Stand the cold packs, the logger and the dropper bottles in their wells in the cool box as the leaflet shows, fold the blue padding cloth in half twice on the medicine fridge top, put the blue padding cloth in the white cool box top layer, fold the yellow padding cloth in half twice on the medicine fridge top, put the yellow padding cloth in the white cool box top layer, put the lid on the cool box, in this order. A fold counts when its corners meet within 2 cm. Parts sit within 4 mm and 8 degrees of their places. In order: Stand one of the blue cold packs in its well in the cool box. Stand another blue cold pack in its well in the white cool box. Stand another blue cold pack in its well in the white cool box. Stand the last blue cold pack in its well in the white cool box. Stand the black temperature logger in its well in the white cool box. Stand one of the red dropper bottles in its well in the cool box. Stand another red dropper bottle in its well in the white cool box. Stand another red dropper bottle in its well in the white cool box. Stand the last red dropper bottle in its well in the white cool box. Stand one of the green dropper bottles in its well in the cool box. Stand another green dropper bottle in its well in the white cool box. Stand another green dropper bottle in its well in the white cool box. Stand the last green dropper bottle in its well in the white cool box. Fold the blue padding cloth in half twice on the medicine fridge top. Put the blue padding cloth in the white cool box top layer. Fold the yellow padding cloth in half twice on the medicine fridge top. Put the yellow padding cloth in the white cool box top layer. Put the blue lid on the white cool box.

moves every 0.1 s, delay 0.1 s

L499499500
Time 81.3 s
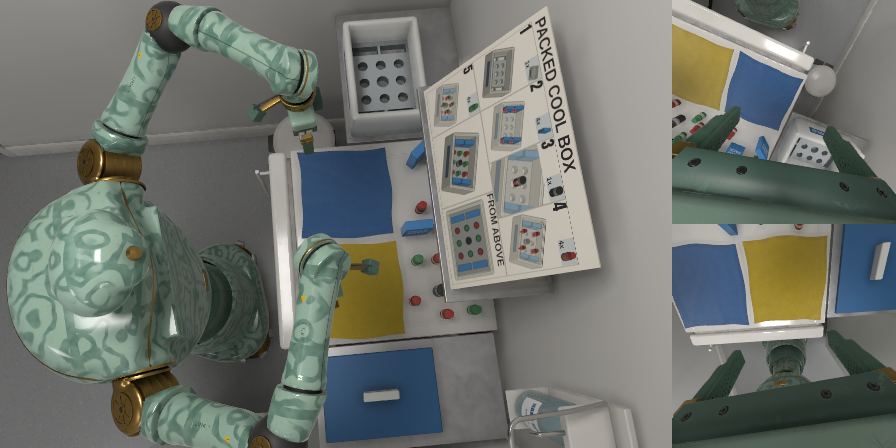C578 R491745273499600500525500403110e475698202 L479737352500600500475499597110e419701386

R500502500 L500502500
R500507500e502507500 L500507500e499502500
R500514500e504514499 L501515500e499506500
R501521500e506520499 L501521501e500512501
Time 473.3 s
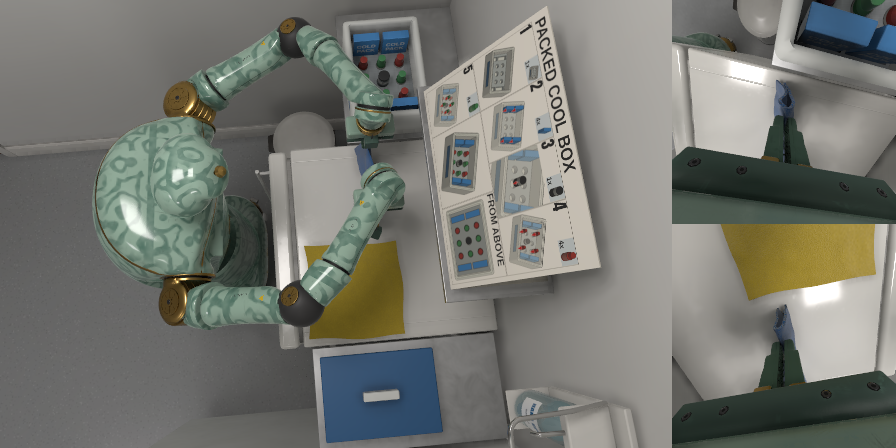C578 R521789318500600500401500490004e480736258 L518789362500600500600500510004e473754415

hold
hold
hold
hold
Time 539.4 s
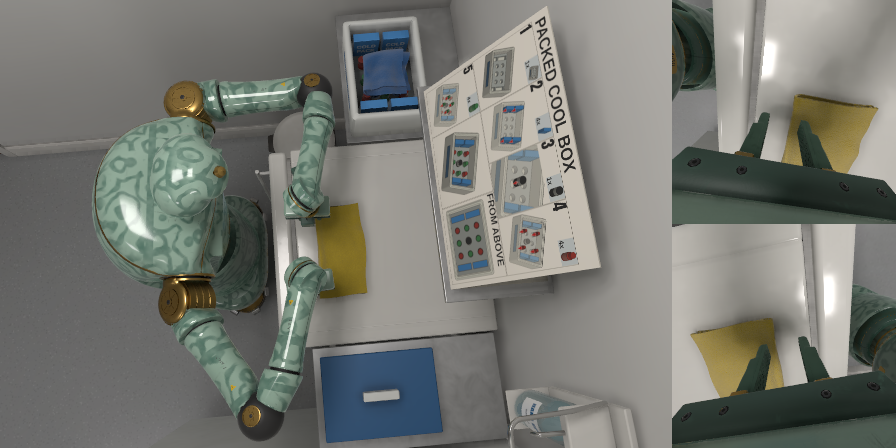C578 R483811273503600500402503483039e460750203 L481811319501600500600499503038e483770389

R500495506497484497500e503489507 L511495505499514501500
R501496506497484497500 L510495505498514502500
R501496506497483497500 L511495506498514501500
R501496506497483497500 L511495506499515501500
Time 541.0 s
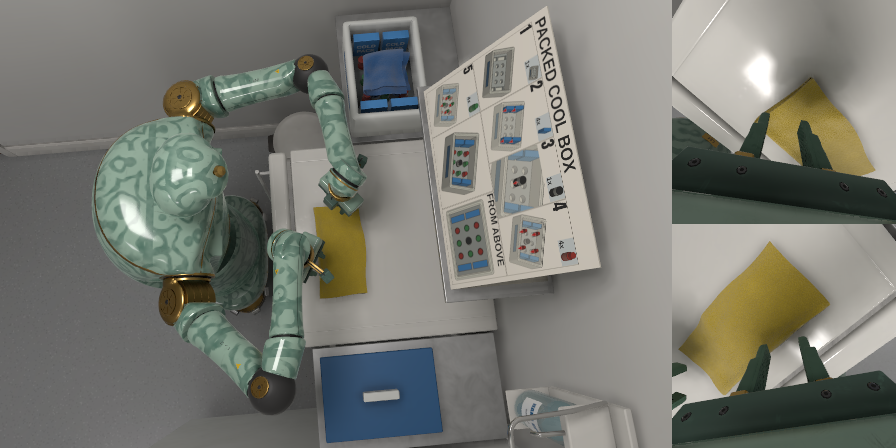C578 R485806286524597495458506410039e467739217 L499806326491600495569503428038e481762396

R502500519497484497500 L508500498498515502500
R502501521497484497500 L508500498499515501500
R502501521497483497500 L508500498499514501500
R502500521497483497500 L508500498499514501500
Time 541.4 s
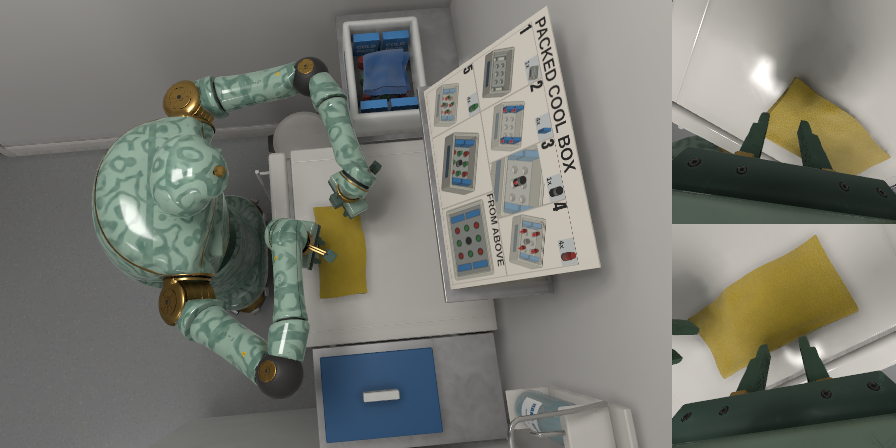C578 R486806294529596498481504402039e470737224 L502806325488599495551502414038e481760393

R503500521498484497500 L507500498498515501500
R503501523498485497500 L507500498498515501500
R502503528498489498500e509495527 L507501498499514501500
R502503534 L506502498499513501500
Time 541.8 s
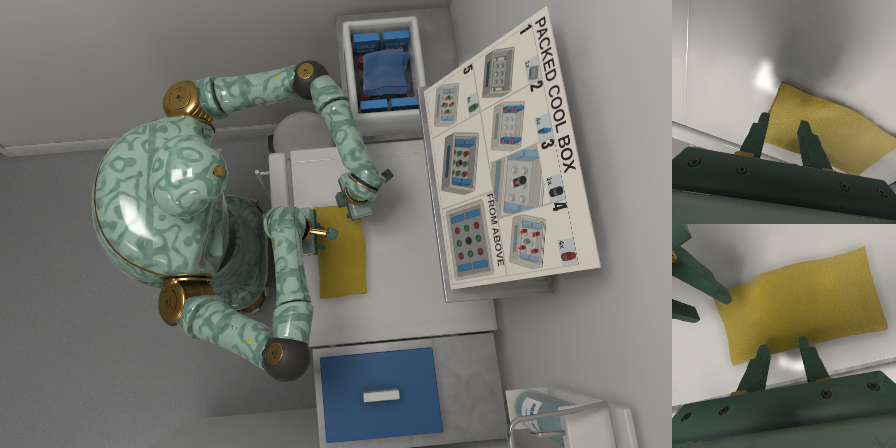C578 R487807304533594502507500400039e474735232 L506807324485599497529501404038e482759390

R502503534 L504503497499512501500
R502503530 L503505497499510501500
R501503522501499500500 L500506496499508500500
R501502515 L499505497499505500500
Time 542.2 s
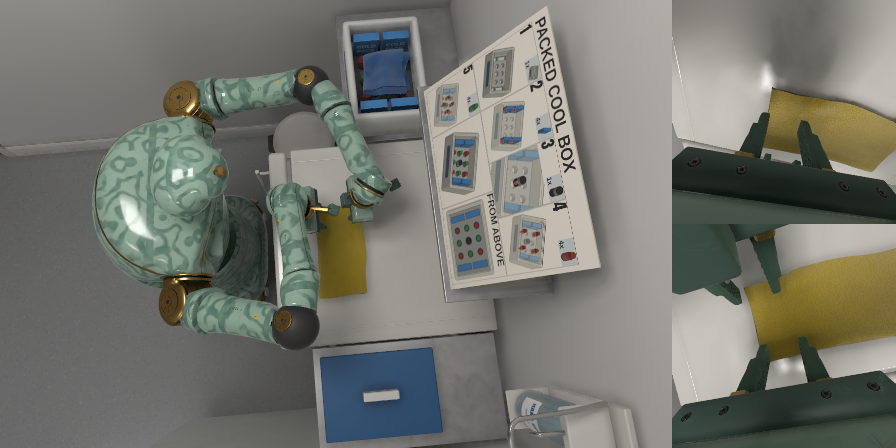C578 R488809318533594502509499400039e478734247 L508809323483598498513501401038e482759387

R500501507 L499503498
L500501499500501500500
hold
R499499500 L499499500
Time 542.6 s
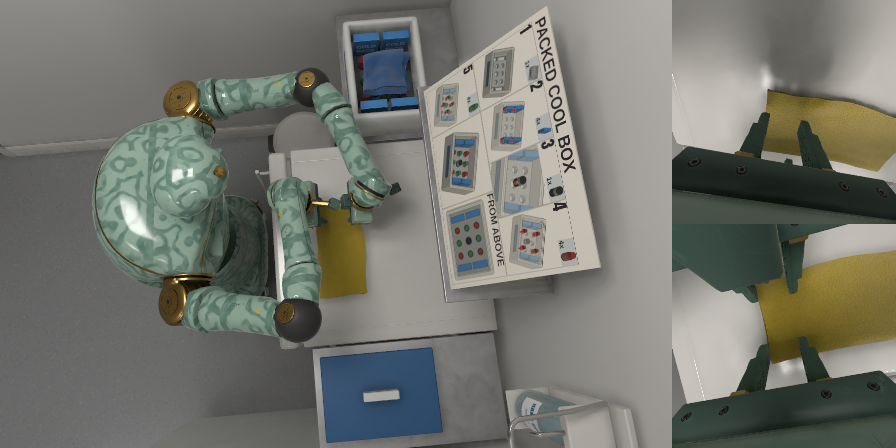C578 R488809321533594503510499400039e479735251 L508810322482598498509500400038e482760386

R499500500 L499500500
R500506500 L499506500
R501512499500500499500 L498512499
R502516499 L498516500
R501514500 L498515500500500499500
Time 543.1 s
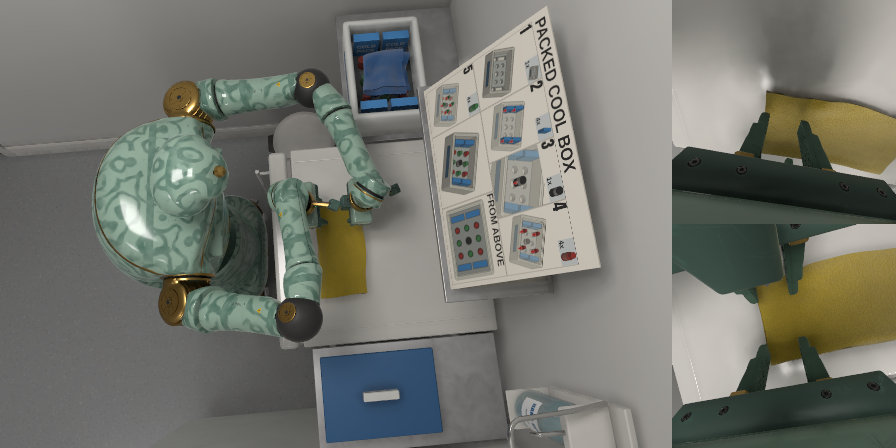C578 R489812320534594503510500400039e480736251 L507812322482598498509500400038e482761386

R500509500 L499509500
hold
hold
hold
